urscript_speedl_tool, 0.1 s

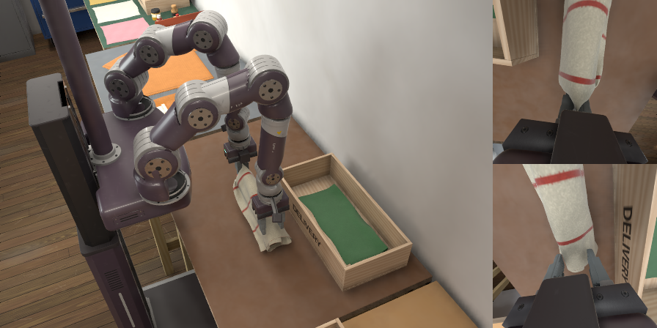R 10 1039 895, 0 100 1, 94 -1 35, 46. L -76 1023 1116, 0 100 1, -94 0 -34, 9. Base. Camera 1923, -4 66 75, 100 6 0

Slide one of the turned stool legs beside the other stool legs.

speedl(in_tool([-0.146, 0.031, -0.102, -0.09, 0.03, -0.08]), a=5) # right
rq_move(138) # right
speedl(in_tool([0.134, -0.021, -0.109, 0.00, 0.00, 0.00]), a=5) # left
rq_move(237) # left
set_base([0.000, 0.000, 0.00])
